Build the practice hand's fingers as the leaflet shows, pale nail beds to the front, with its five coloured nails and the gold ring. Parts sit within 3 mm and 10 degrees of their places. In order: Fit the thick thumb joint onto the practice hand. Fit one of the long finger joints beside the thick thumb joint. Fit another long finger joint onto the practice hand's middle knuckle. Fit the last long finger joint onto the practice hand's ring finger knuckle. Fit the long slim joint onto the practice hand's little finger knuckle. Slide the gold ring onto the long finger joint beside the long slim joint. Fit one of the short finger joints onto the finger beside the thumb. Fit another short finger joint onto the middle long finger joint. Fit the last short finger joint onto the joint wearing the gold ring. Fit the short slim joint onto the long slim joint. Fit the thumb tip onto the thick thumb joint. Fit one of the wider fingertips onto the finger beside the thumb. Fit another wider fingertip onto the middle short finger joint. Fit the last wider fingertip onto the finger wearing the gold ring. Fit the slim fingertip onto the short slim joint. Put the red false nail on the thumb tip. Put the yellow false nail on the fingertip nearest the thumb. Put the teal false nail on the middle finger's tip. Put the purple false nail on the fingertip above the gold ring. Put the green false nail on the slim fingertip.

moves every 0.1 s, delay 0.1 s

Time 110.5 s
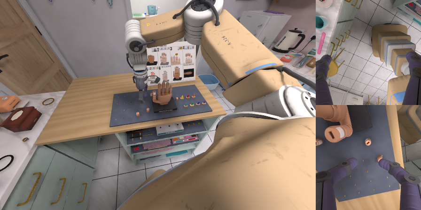C549 R478602353500600500474500403036t500473646i500526647e528515341 L396549235500600500576500565126t500575646i500426647e399481180 E460548

R489511491500532500500
R489513491500532500500e487508497
R489514490500532500500e486508496
R490515491501531501500
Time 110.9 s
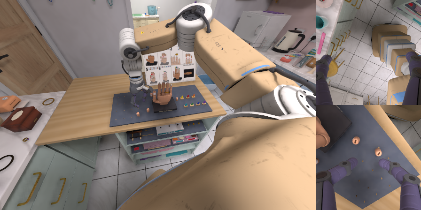C549 R474608349500600499434500425036t500473646i500526647e523519340 L396549235500600500576500565126t500575646i500426647e399482180 E460548

R491518492501531501500
R493520494500528500500
R496518495500521500500
R499510497500511501500
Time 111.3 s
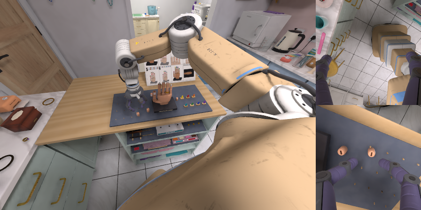C549 R470616347501600500409500458036t500473646i500526647e519527340 L396549235500600500576500565126t500575646i500426647e399481180 E460548

hold
hold
hold
hold
